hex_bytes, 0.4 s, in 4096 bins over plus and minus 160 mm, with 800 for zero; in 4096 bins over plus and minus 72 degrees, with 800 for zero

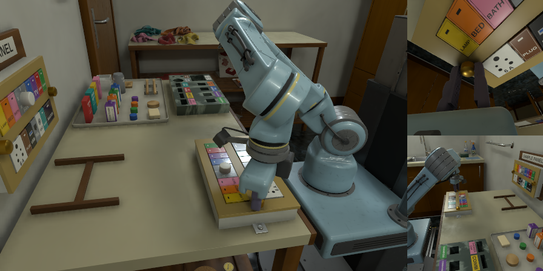R 111 334 385, 0 100 0, 44 0 90, 21. Camera 388, 1 48 87, 100 -2 0

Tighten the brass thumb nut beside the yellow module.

7AB7E08027FC80CCB3C62
